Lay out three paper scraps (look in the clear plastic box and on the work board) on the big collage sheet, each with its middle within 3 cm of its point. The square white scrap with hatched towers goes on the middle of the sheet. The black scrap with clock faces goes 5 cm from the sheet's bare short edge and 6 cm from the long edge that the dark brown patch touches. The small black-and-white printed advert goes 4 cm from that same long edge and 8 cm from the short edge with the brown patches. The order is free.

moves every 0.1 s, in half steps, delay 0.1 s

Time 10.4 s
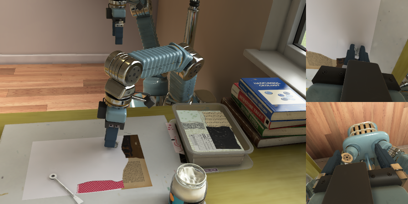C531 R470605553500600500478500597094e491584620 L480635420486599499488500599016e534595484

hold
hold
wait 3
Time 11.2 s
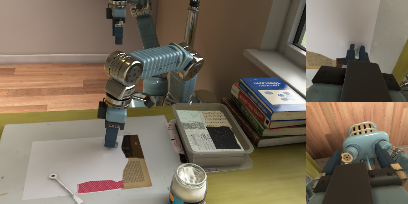C531 R470605553500600500478500597094e491584620 L480635420486599499488500599016e534595484

L539442503
L573448505
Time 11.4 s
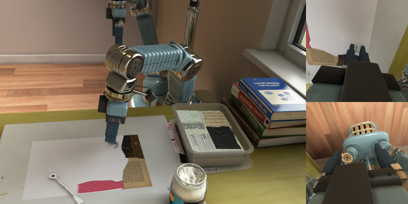C531 R470605553500600500478500597094e491584620 L481629420486599499488499599024e533595483

L593452507
L600458508
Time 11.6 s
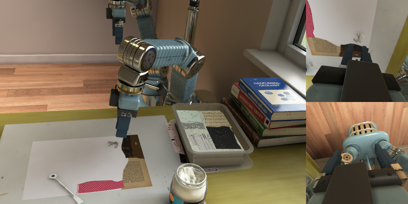C531 R470605553500600500478500597094e491584620 L490624420486599499488500599026e535594485

L606464508
L606468508
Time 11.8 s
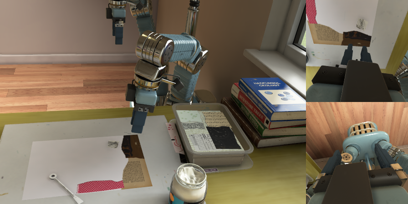C531 R470605553500600500478500597094e491584620 L500620421486599499488500599026e538591489

L606474508
L608480507
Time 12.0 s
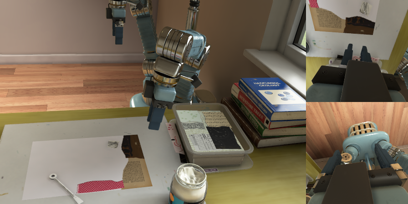C531 R470605553500600500478500597094e491584620 L512617422486599499488500599026e541589493

L610488507
L610492507
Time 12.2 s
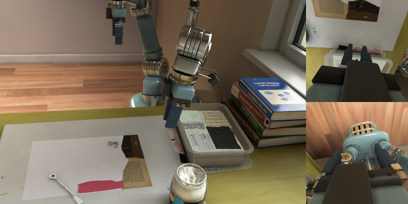C531 R470605553500600500478500597094e491584620 L520616422486599499488500599026e543588496

L609494505
L607496505
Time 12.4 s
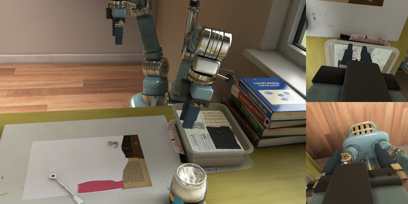C531 R470605553500600500478500597094e491584620 L535615423486599499488500599026e544587497

L597506507
L586514508500498498500
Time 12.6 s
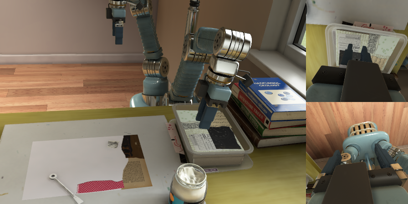C531 R470605553500600500478500597094e491584620 L546615423486599499488500599026e545587497

L557522507
L531524504
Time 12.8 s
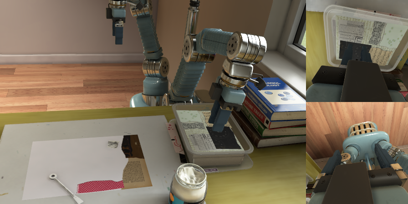C531 R470605553500600500478500597094e491584620 L552617424486599499488500599026e546587498

L513516505
hold
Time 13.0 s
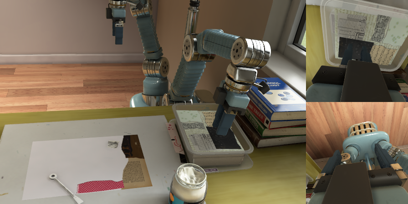C531 R470605553500600500478500597094e491584620 L556621424486599499488500599026e546587499

L500498502
hold
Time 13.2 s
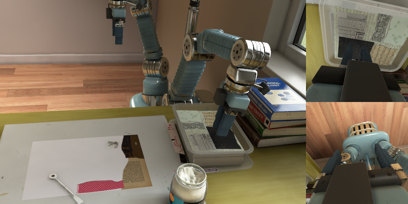C531 R470605553500600500478500597094e491584620 L556621424486599499488500599026e546587499

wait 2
L504502502
L510514501
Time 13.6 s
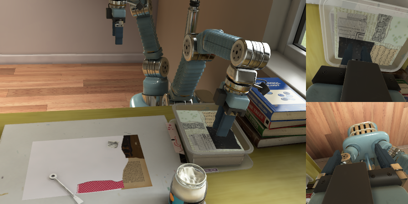C531 R470605553500600500478500597094e491584620 L556621424487599499488500599026e546587499

L510520501
L504516502
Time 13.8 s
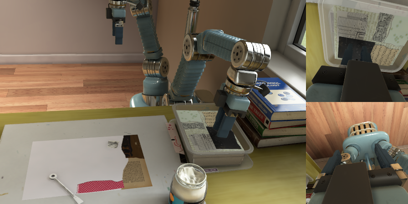C531 R470605553500600500478500597094e491584620 L557623424487599499488500599026e546587499

L500510502
L500508502
